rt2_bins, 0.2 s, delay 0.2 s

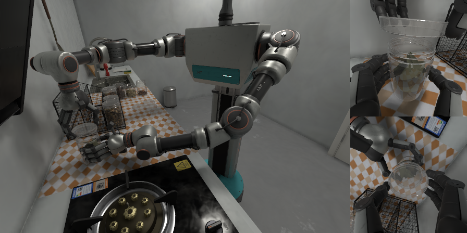R 703 -232 156, 0 0 -100, 100 -1 0, 81, tips 0 -49 145, 23 45 147, 0 49 147, -23 41 147. L 700 -225 64, 65 -74 -16, -75 -66 0, 75, tips 0 48 145, 23 -45 146, 0 -45 146, -23 -45 146. Base. Camera 873 390 463, -66 -59 -46, -65 76 -4

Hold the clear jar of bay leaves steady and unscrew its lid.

0 128 128 128 128 128 128 122 128 128 128 128 128 128 128 128 128 128 128 128 128 128 128 128 128 128 134 128 128 128 128 128 128 128 128 128 128 128 128 128 128 128
